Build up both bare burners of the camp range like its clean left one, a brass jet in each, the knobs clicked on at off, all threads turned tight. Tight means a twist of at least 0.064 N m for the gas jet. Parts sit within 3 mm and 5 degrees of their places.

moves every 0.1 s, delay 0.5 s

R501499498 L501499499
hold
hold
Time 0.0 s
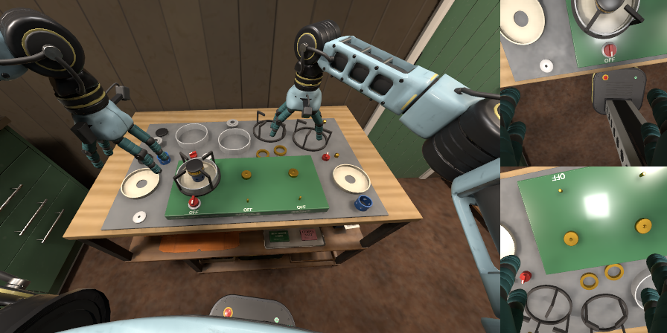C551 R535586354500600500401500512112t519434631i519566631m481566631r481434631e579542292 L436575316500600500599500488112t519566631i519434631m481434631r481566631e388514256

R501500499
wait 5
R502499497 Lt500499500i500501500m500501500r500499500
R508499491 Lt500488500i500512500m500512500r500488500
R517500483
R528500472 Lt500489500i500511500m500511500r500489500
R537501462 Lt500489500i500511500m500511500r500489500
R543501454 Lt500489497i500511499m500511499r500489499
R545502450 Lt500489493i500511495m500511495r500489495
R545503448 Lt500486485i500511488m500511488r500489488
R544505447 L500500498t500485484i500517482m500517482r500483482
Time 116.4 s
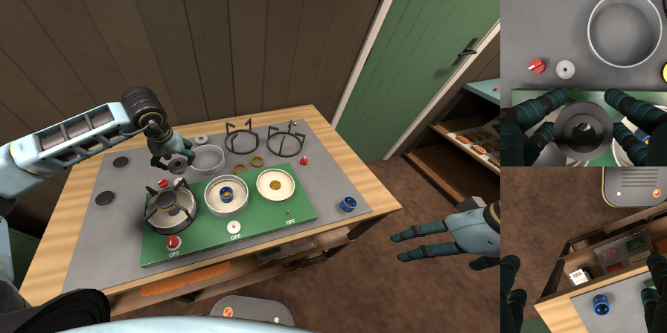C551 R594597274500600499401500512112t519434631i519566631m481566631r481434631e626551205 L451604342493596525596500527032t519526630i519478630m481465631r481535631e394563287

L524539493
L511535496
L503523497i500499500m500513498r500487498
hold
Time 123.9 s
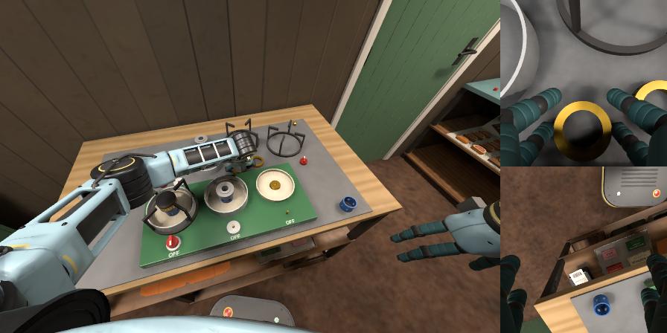C551 R594597274500600499401500512112t519434631i519566631m481566631r481434631e625551205 L490644371488589544597500526034t519526630i519476630m481464631r481534631e436579303

Lm500512500r500489500
L499499500t500501500m500513499r500488499
L499491500m500514499r500486499
L499479500m500515498r500485498
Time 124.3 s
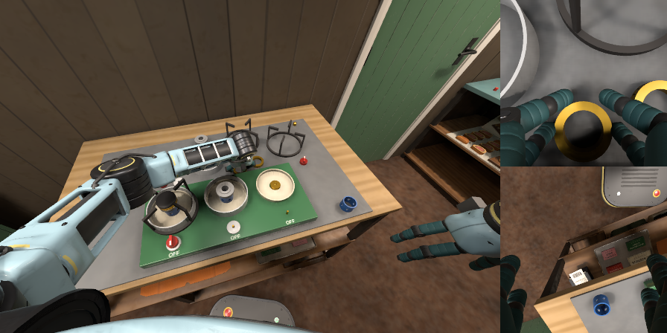C551 R594597274500600499401500512112t519434631i519566631m481566631r481434631e625551205 L490644371488589544597500526032t519525631i519477630m481465631r481535631e436579303

L499464499m500516497r500484497
L499453497m500518497r500483497
L496447490500498500500m500519496r500482496
L494448480500496500500m500520496r500481496
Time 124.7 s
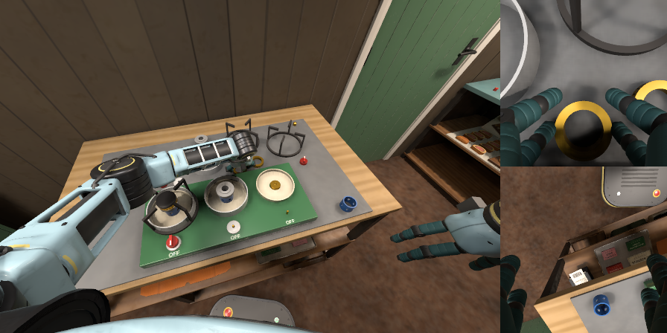C551 R594597274500600499401500512112t519434631i519566631m481566631r481434631e625551205 L490644371488589544597500526039t519528631i519473631m481465632r481535632e436579303

L489459465500493500500m500521495r500479495
L486471453500490500500m500522495r500478495
L484481446499489500500m500523495r500477495
L483487443499488500500m500524494r500476494
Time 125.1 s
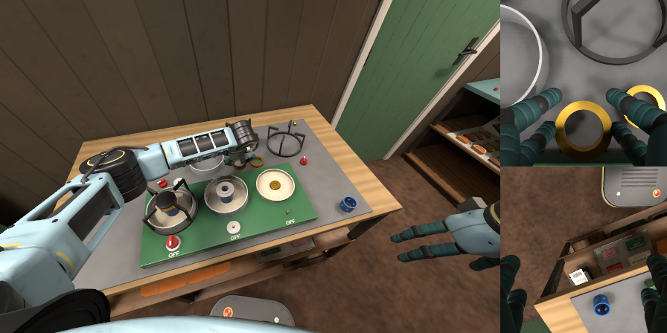C551 R594597273500600499401500512112t519434631i519566631m481566631r481434631e625551204 L490629370488589544597500526039t519528631i519473631m481466632r481534632e432573304

L483491443499488501500m500525494r500475494e482499494
L484495447499489501500m500526493r500474493e485490497
L488502458499491501500m500527492r500473492e489486500
L491508471498493501500m500528492r500472492
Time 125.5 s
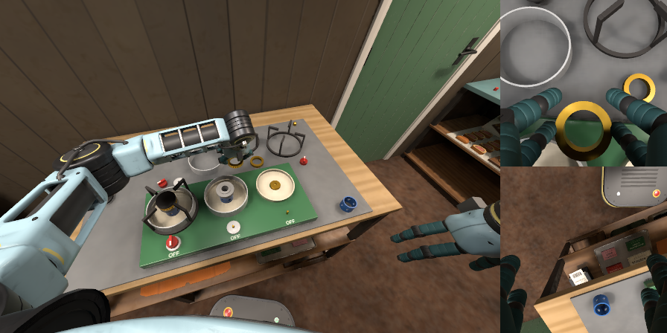C551 R594597273500600499401500512112t519434631i519566631m481566631r481434631e625551204 L486617355485589544593499536039t519528631i519472631m481466632r481534632e423570303

L495508484m500529491r500471491
L497504493m500530491r500470491
Lm500531490r500469490
L499500498500500500500m500532490r500468490
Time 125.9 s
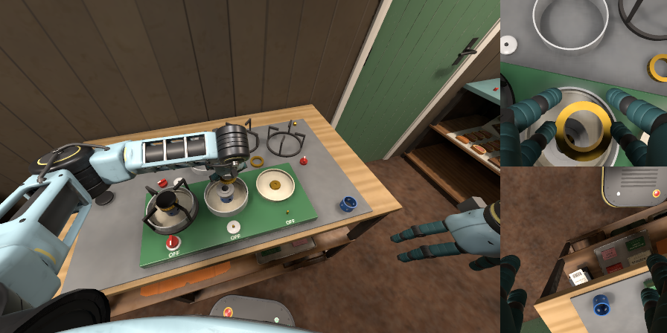C551 R594597274500600499401500512112t519434631i519566631m481566631r481434631e625551205 L480616336479589541588499548039t519528631i519472631m481466632r481534632e417568302

Lm500533489r500467489
Lm500534489
L499499499m500534488r500466488
Lm500535488r500465488
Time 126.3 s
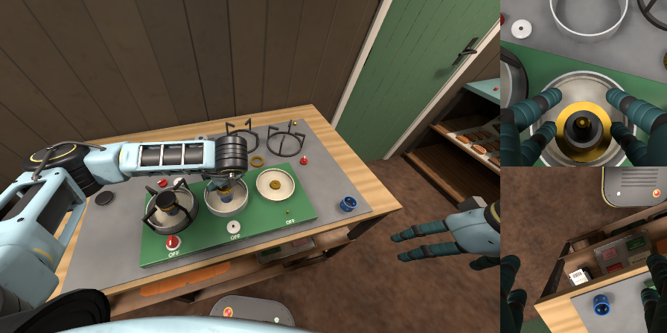C551 R594597274500600499401500512112t519434631i519566631m481566631r481434631e625551205 L480617333477589539587500550039t519528631i519472631m481466632r481534632e416567301

L498503499m500536487r500464487
L498507499500500499500m500537486r500463486
L498509499m500538486r500462486
L499508499m500539485r500462485
L499506499r500461485
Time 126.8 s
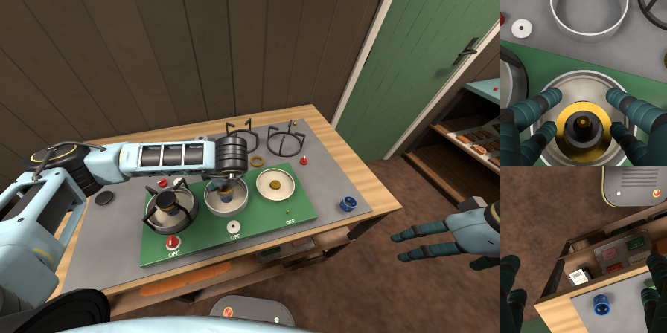C551 R594597274500600499401500512112t519434631i519566631m481566631r481434631e625551205 L480617333477589539587500550039t519528631i519472631m481466632r481534632e416568301

L500504499m500540485
L499502499m500540484r500460484
Lm500541484r500459484
hold
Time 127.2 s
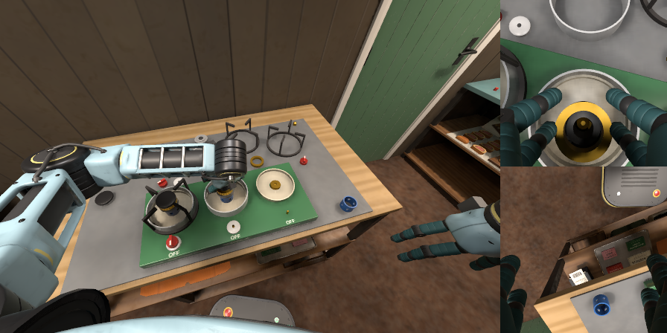C551 R594597274500600499401500512112t519434631i519566631m481566631r481434631e625551205 L479620333478589539587500550039t519528631i519472631m481466632r481534632e416569301

Lm500542484r500458484
L499500499m500543483r500457483
hold
hold
hold
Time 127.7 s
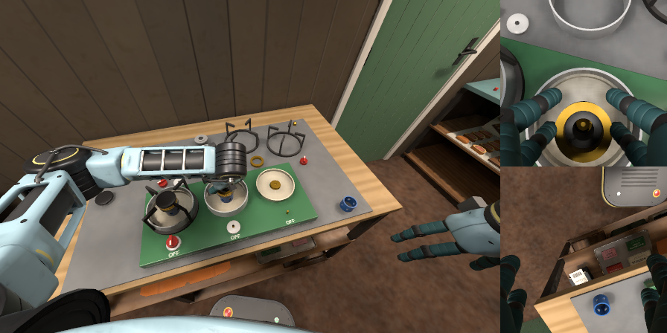C551 R594597274500600499401500512112t519434631i519566631m481566631r481434631e625551205 L479621333478589539587500550039t519528631i519472631m481467632r481533632e416569301

L499501499
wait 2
Lt500513500i500486500m500532489r500468489
Lt500522500i500477500m500523495r500477495
Lm500520496r500480496
Lm500517497r500483497
Lm500514498r500485498
Li500498500m500512499r500488499
Lm500509499r500491499
Lm500506500r500494500
Lm500503500r500497500
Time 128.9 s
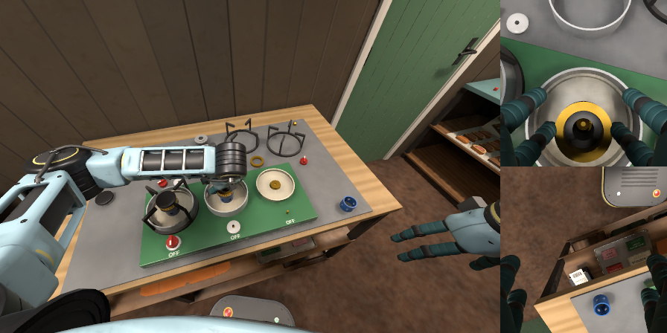C551 R594597274500600499401500512112t519434631i519566631m481566631r481434631e625551205 L479621333478589539587500550079t519548631i519453631m481466632r481534632e416569301

Lm500499500r500499500
Lm500497500r500502500
L499500499m500495500r500505500
Lm500493500r500507500
Lm500489499r500510499
Lm500490499r500510499
Lr500508499
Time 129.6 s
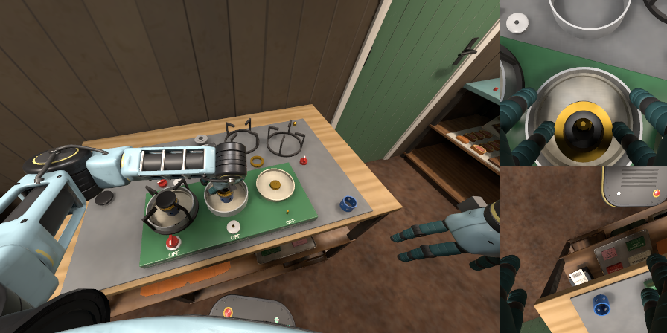C551 R594597274500600499401500512112t519434631i519566631m481566631r481434631e625551205 L479621333478589539587500550084t519550631i519450631m481464632r481536632e416569301

L498494500
L496484500m500498500
L487475504t500495500i500505500m500505500r500495500
L473470509501500501500m500505500r500495500
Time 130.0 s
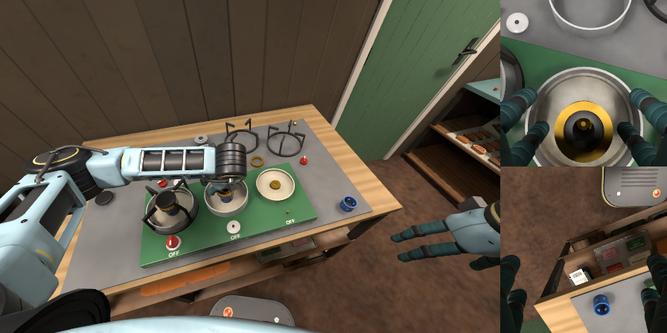C551 R594597274500600499401500512112t519434631i519566631m481566631r481434631e625551205 L479621333478589539587500550084t519550631i519450631m481454631r481545632e416569301

L458473515t500495500r500495500
L448481519502500502500t500497500i500504500m500503500r500497500
L442490522503500502500t500496500i500506500m500506500r500494500
L440497522t500499500i500503500m500501500r500499500
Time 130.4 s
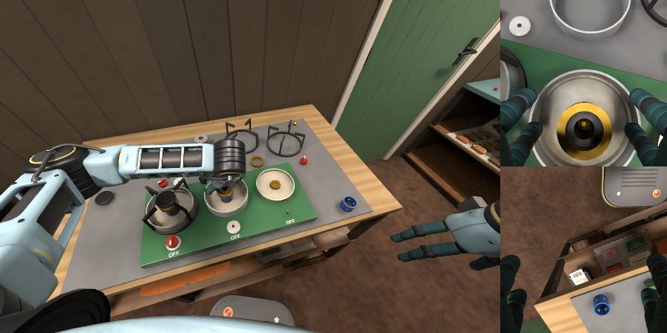C551 R594597274500600499401500512112t519434631i519566631m481566631r481434631e625551205 L478617334478589540587499550082t519549631i519450631m481451631r481549631e414567301

L439502522503500502500i500501500
L439505522
L440507522503499502500m500499500
L440509523503499502500
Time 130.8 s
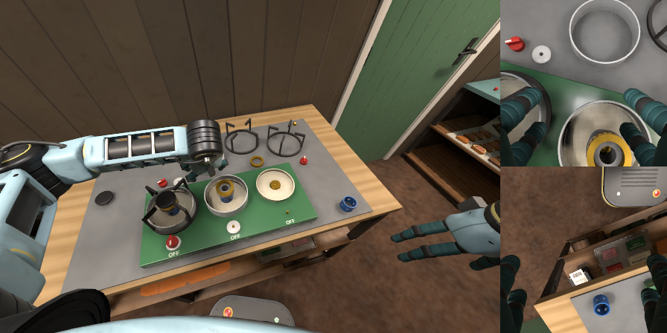C551 R594597274500600499401500512112t519434631i519566631m481566631r481434631e625551205 L462610340477588541587500550071t519543631i519456631m481457631r481543631e402562294

L440510522503500502500
L440511522503500502500
L440512522503500502500
L441513522503500502500
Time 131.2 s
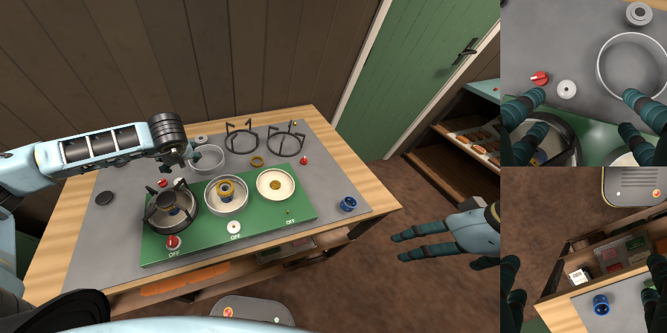C551 R594597274500600499401500512112t519434631i519566631m481566631r481434631e626551205 L438611350475586544587500550070t519543631i519457631m481457631r481543631e390560283

L441513522503500501500
L441513522503500501500
L442514522504500501500
L442515522504500502500e500500500
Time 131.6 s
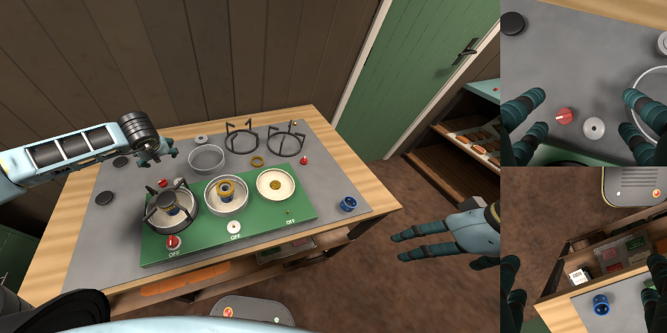C551 R594597274500600499401500512112t519434631i519566631m481566631r481434631e626551205 L419615357473585546587500550070t519543631i519457631m481457631r481543631e384559275

L442516521
L442517521503500502500
L444518521503500502500
L446520521503500502500
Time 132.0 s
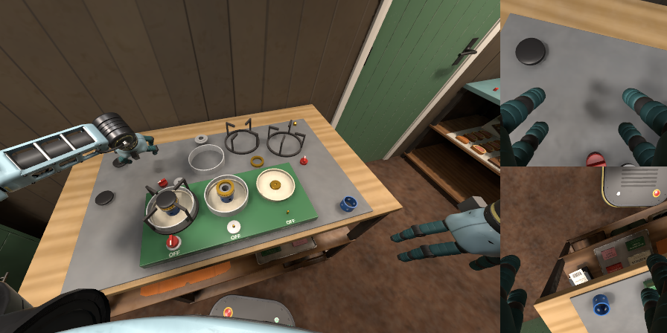C551 R594597274500600499401500512112t519434631i519566631m481566631r481434631e626551205 L398620366472583548587500550070t519543631i519457631m481457631r481543631e382559271

L454522518503499502500
L466523513
L480519507
L491510503
